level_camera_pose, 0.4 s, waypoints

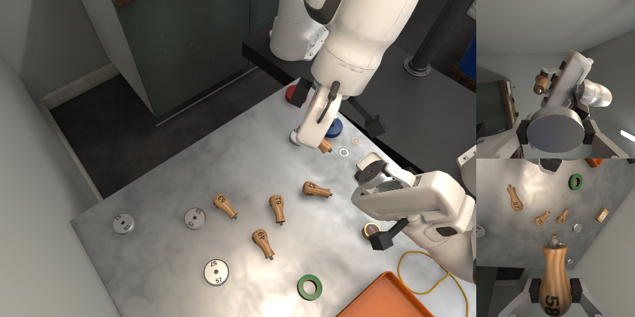R 121 513 333, -29 91 -30, -35 -39 -85, 33. L 237 541 261, -76 -44 49, 36 -90 -25, 57. Camera 796, 0 88 48, 100 0 0
R530628333471591470465461415033 L559635315424456549536410475057

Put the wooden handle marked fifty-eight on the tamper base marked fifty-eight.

R539624328465587466471455415001 L559635315424456549536410475047
